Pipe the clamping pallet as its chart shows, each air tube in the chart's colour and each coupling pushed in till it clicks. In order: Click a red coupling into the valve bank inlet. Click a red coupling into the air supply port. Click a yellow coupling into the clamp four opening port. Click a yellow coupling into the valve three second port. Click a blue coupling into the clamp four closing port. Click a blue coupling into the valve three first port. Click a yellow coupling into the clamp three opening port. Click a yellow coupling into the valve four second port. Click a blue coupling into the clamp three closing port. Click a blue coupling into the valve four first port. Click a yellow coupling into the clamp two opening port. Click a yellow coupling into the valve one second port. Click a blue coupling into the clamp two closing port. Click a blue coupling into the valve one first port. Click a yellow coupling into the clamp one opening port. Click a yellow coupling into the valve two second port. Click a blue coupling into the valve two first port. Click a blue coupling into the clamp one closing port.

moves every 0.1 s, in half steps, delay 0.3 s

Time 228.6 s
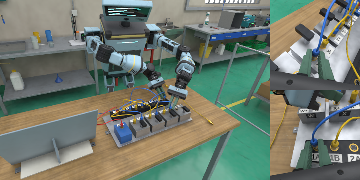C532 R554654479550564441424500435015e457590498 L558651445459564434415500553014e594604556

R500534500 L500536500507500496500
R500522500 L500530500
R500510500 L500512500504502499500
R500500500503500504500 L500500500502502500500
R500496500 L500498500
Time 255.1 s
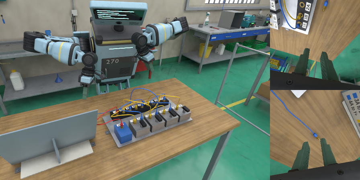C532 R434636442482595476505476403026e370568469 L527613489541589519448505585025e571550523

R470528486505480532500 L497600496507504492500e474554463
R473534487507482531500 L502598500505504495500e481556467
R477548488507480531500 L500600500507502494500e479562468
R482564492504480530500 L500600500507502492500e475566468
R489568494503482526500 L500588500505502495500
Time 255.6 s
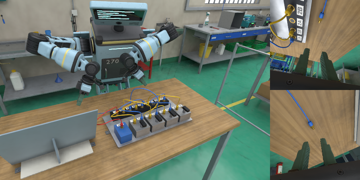C532 R426643438459588475528486405026e376569466 L521636486552581526452502588025e552558509

R493560497505486522500 L502568502504502497500e492556483
R498540500503492514500 L502542502502502498500
R500518502 L500520500
hold
L498498500
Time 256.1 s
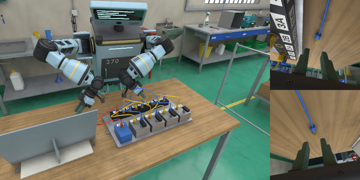C532 R422659436443577472544500410026e388575459 L521659486557577530454500589025e547574501

hold
R497508496e494512499 L502510502
R490524492e487530499 L505526503
R486534491e481540498 L505536503
R488532490e489528498 L506534501
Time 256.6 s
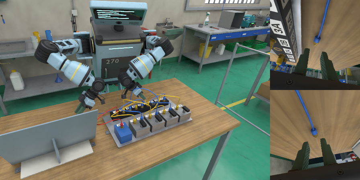C532 R422660436443577471545500411026e389576458 L521660486557577529454500589025e546576501

R491530496 L507532505
R497516496 L505516503
R498514500 L503514504
R498506498
hold
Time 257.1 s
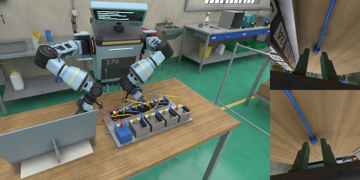C532 R419668434442577472545500411026e387583458 L522669487557577529454500589025e547581500

hold
R500500502500500500475 L500500500500500500475
hold
R500500500
hold
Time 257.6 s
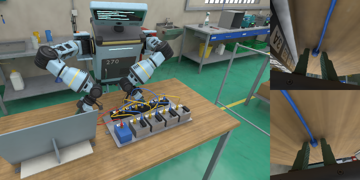C532 R419669434442577471545500411023e387584458 L523670487557577529454500589025e547582500

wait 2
R500480500499504494500 L500478500498500502500
R502456502498508488500 L500452500496498503500
R507428503496512480500 L500424500495498505500
R512412510495516477500 L498406500493498508500
R525408521494518473500e458458525 L498394498493496508500e527424529
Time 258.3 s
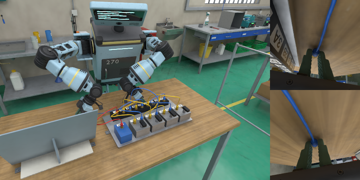C532 R419668434443577472544499410015e386583458 L523668487557577529454500589014e547581500

R538418535495518475500e475462519 L498396500493496508500e523428532
R550428545495516475500e492466512 L500396500493498508500e526434535
R556440554497516476500e504472507 L503402504493496508500e528442537
R561438555497516476500 L516400507488494513500
R561442559497514476500 L534414515485494515500
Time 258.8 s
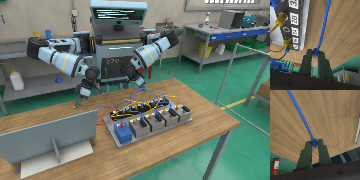C532 R424645439458587474529486405015e375573464 L522643486551583525452503588014e554563507

R563442558495514477500 L559436527482494520500
R565442558495516477500 L577460535480492523500
R569444557497516476500e533460503 L586482541479490525500e614502607
R573446554497516474500e536456505 L588494541479490525500
R576454551494516473500e542460504 L587498537479492525500
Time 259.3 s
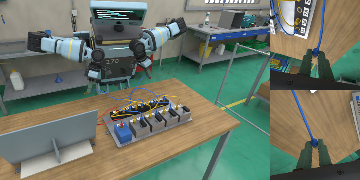C532 R440629454475594475512477403015e378565466 L529619490538591516447507585014e571550522

R582460548494518473500e549466500 L586500529477490525500
R588468541496518472500e555470499 L581500516477490525500
R593478534496518470500e559474500 L574498501477490525500e558570602
R594488527493518469500 L564496483475490526500e542570581
R594498519493518469500 L557498470477490525500e527558562
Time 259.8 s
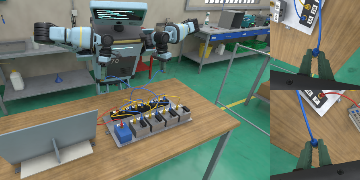C532 R460616468494596473490472404015e389555466 L553617500515599499438510578014e600557554

R599508512493518469500 L549494453475490526500
R599518506496518470500 L542494436475490526500
R598528498496518470500 L533494422475490526500
R598534492494518471500 L526494411475490526500
R598538488494516471500 L523494403475490526500
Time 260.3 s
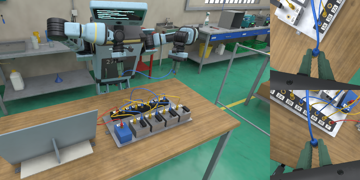C532 R486613475515593466466473410015e407550466 L570616494491597477429510569014e610573574

R598540488494516471500e576528500 L520496402475490526500e497508468
R595540486494516471500e574530503 L518512408475490526500e496514470
R593542487492518471500e577538504 L515532417475492526500e503528475
R587550488494518471500e572548503 L510562441478492523500e505540487
R577562488494518471500 L505588464484492520500e505548495
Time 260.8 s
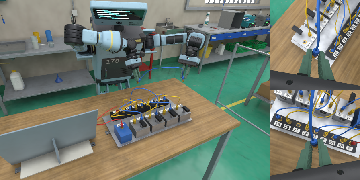C532 R513622473532585458446481418015e428556464 L577615470473585455421507561014e611577570

R553576489494518471500 L499602484485494515500e505548503
R529582494492516473500 L497600495488496513500
R511570496493512477500 L496578499491498508500
R502560498497510484500 L496562501495498505500
R498530498 L498530498
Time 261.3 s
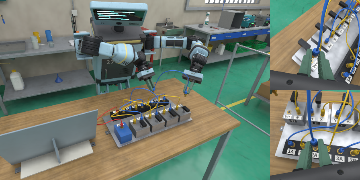C532 R534638470545572448429493430015e446570465 L580633457461569439416501554014e612587566

R498510498
hold
R500500498500500500500
R500500500
R500500500
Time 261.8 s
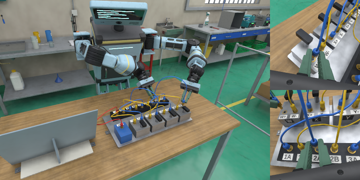C532 R536649469549565442424500435015e450581464 L580646456460564435415500553014e612593567

hold
R500504500 L500504500
R498512500498500498500 L500512500500500502500
R498518500 L500518498
R500516500 L500516498
R500514500e504506501 L500514500
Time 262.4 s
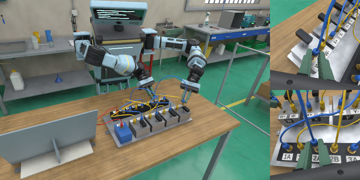C532 R536650469549565442424500435015e450581464 L580646456460564435415500553014e612593567

R500514500e504504501 L500514500
R500516500e504508501 L500518502
R500520500e504512501 L500522500
R500528500502500502500e504516501 L500530500502500500500
R500534500505500505500 L500534500505500497500
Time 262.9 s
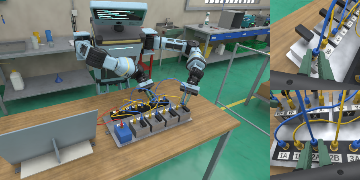C532 R535654469550564441424500435015e451584464 L579650456459564435415499553014e612596566

R500534500 L500536500
R500532500
R500520500 L500520500
R500508500505500503500 L500508500504502501500
R500500500502500502500 L500500500
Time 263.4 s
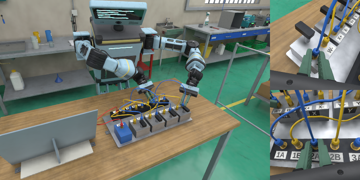C532 R536657469550563440423500436015e452587465 L580653456460564434415501552014e611597565

R500498500 L500498500502500500500
hold
hold
hold
R498498500500500500511 L500498500500500500511
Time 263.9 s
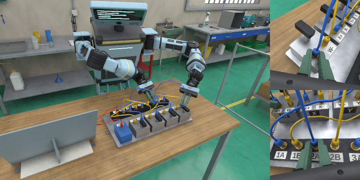C532 R536657469550564441423500436015e451587464 L580653456459564435415499553014e612597566

hold
hold
hold
R498498502 L501498504
R494484509 L507484513
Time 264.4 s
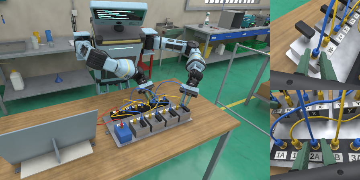C532 R535656469550564441423500436026e451586464 L580653456459564435415500553025e611597565

R483466518e494470499 L515464523
R473448528e490456500 L522440536498502502500e506478546
R464434532498504500516e488452502 L526424546496504503516
R455432522496514499500e488456502 L524418548493512506500
R451442508495522497525e493464506 L522424546490520510531
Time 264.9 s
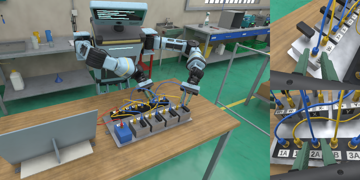C532 R534653471550564441423500436026e450583464 L581649459459564435415500553025e612595569

R452454496493528495500e499476506 L518428539485524515500
R456466487491530498519e503486505 L513434534483526518519
R457474482491532498500e505490505 L513440532483528518500
R457472482491532496520e506486507 L515434532483528516520
R456474485491532496500e509476512 L513438534483526516500
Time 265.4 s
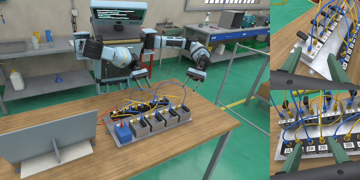C532 R522637476542560432415500447058e448572465 L587628471447555436422498563057e613592583

R458474484491530498511e510464518 L513440532483524516512
R467478489493524497500e508462519 L512452526486520513500
R478486490496516499500e505474513 L506468519491516508500
R489492494498508498500e504486509 L502482508
R496498499500504500500e503496504
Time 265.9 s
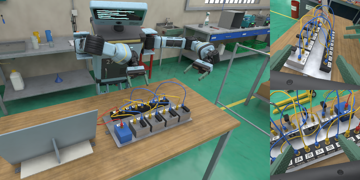C532 R511629471523553418404500473100e449567467 L591612479425536444440499580100e613593585

hold
hold
hold
hold
L502502500
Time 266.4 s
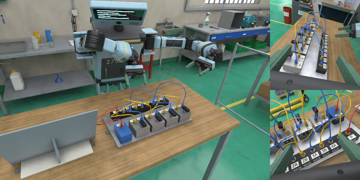C532 R507627470516552416402500481100e450563469 L592607482420531448446500584100e613592584

hold
hold
hold
hold
hold
hold
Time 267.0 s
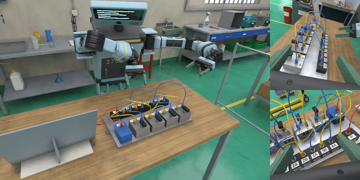C532 R507627471516552416402500481100e450563469 L592608482420531448445500584100e613592584

hold
hold
hold
hold
hold
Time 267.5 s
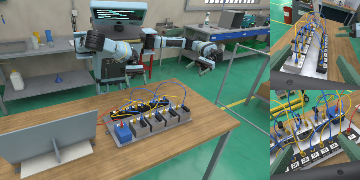C532 R507627471516552416402500481100e450563469 L592608482420531448445500584100e613592584

done
